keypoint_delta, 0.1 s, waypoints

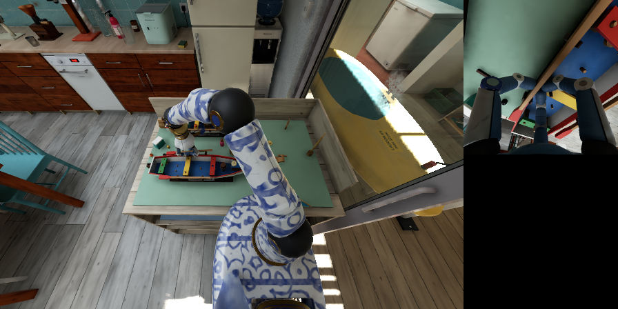R -209 652 430, 1 100 2, 4 2 -100, 7, tips 0 -17 133, 9 5 131, -7 4 132. Base. Head 0 57. Camera 1594, 0 84 55, 100 0 0

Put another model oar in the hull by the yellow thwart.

R500500500500500509500500491t500496500i504502500m496502500 B501499500
